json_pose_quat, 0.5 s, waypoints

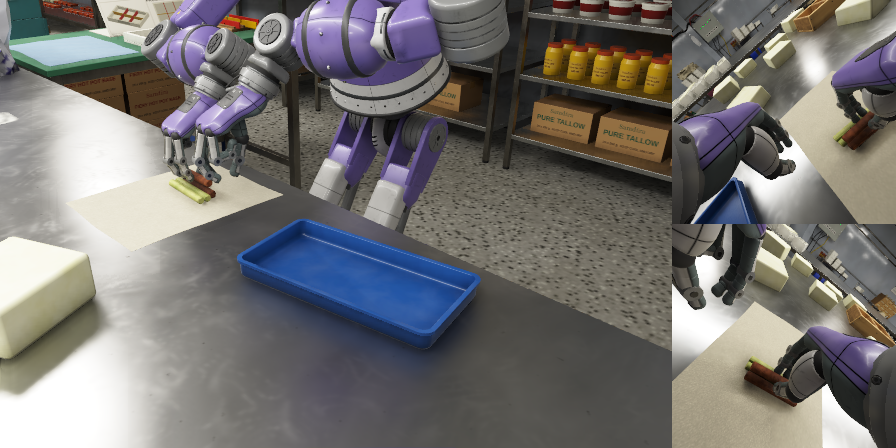R 414 5 40, 1 0 -100, 100 -6 1, 10, tips 15 32 124, 24 57 126, 7 58 125, -10 42 56. L 435 142 88, 1 0 -100, -98 21 -1, 18, tips 15 -30 124, 24 -63 126, 6 -63 125, -10 -40 66. Base. Camera 944 931 466, -62 -64 -46, -72 69 0
{"right": {"position": [0.414, 0.005, 0.040], "rotation": [0.003, 0.727, 0.687, 0.005], "gripper": 0.010, "thumb": [0.015, 0.032, 0.124], "index": [0.024, 0.057, 0.126], "middle": [0.007, 0.058, 0.125], "ring": [-0.010, 0.042, 0.056]}, "left": {"position": [0.435, 0.142, 0.088], "rotation": [0.003, -0.627, 0.779, -0.005], "gripper": 0.018, "thumb": [0.015, -0.030, 0.124], "index": [0.024, -0.063, 0.126], "middle": [0.006, -0.063, 0.125], "ring": [-0.010, -0.040, 0.066]}, "base": [0.000, 0.000, 0.000]}

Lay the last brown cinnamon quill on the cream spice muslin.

{"right": {"position": [0.413, 0.006, 0.031], "rotation": [0.004, 0.729, 0.685, 0.005], "gripper": 0.000, "thumb": [0.016, 0.042, 0.121], "index": [0.023, 0.051, 0.124], "middle": [0.006, 0.053, 0.123]}, "left": {"position": [0.435, 0.141, 0.088], "ring": [-0.010, -0.041, 0.065]}}
